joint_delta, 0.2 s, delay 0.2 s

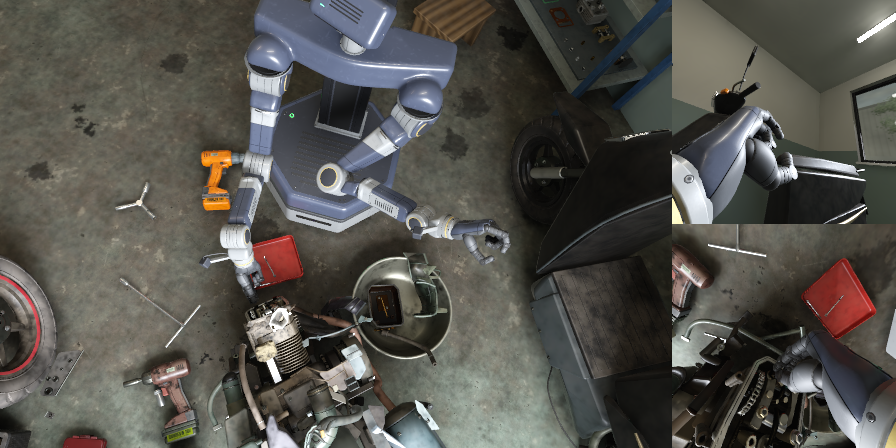R joints -1 35 -5 72 18 -83 148, 632 -103 297, 69 58 -43, -33 -28 -90, 0, tips 15 43 124, 24 52 126, 6 51 125, -10 41 61, -21 40 55. L joints -40 52 83 113 -35 15 14, 453 484 677, 66 75 4, 41 -32 -86, 12, tips 18 -28 106, 17 -66 108, 6 -43 74, -10 -40 66, -22 -39 60. Torso joints 22. Base. Camera 881 62 1641, -38 1 -92, -24 97 11

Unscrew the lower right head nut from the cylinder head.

R494510499477499515502500t500504499i499498499m500499499r500500500l500499501 L500500500500500500500501t500500500i500500500m500499499r500500500l500500500 B500500500
